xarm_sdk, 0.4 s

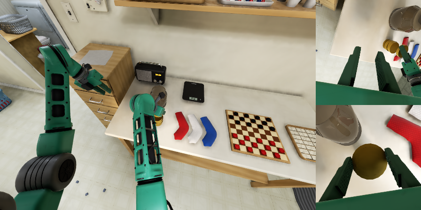R 543 302 134, 53 11 -84, 20 -98 0, 66. L 385 528 251, 37 -18 -91, 58 -73 37, 32. Base. Camera 255 50 693, 45 40 -80, 67 -74 0
right.set_servo_cartesian([543.1, 302.5, 134.4, 180.0, -32.5, 11.5])
right.set_gripper_position(543)
left.set_servo_cartesian([384.5, 528.2, 251.3, 157.7, -9.5, 42.5])
left.set_gripper_position(258)
base.move(0.0, 0.0, 0.0)

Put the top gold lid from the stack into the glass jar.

right.set_servo_cartesian([543.1, 302.5, 145.4, 179.9, -32.4, 11.5])
right.set_gripper_position(464)
left.set_servo_cartesian([384.7, 528.5, 251.5, 157.7, -9.6, 42.5])
